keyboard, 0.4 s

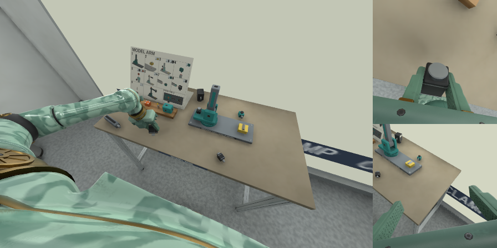R 524 227 -25, -10 50 86, 87 -38 32, 110. L -165 505 365, 26 96 8, 96 -25 -13, 33. Base. Head 21 52. Camera 580, 0 79 61, 100 0 0

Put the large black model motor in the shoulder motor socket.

L> d20 r3 s1 i8 e14 j4 x5
